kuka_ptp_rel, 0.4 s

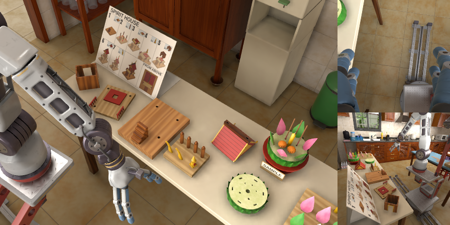R joints 79 6 136 -38 10 135, 332 -466 1052, -1 -50 -86, -100 -3 3, 126, tips 18 -74 147, 18 74 147, -18 74 147, -18 -74 147. Torso joints 445. Base. Camera -3 -774 1997, 54 34 -77, 54 -84 1

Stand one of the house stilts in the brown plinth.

PTP_REL {A1 -0.08, A2 -0.13, A3 0.13, A4 -0.35, A5 0.01, A6 0.40}
SET_base({forward -7.0, left -56.9, turn_left 4.29})
